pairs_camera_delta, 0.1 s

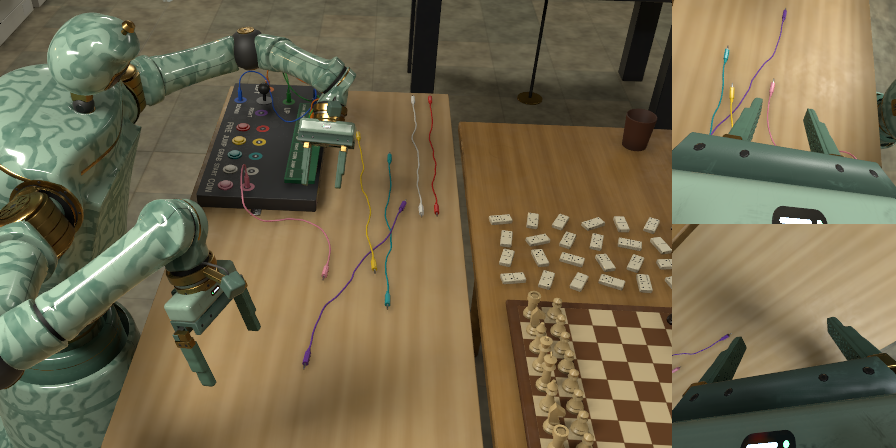R -152 180 1162, 31 84 45, -45 54 -71, 110. L -29 -87 1630, -12 99 -6, -99 -11 12, 57. Base. Camera 1840, 1 -80 -60

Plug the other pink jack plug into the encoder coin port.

R: position x=+0 y=+0 z=+0 | L: position x=+6 y=+48 z=-26 rotation rx=-9.7 ry=-3.4 rz=-2.3 | base forward=+0 left=+0 turn_left=+0.0
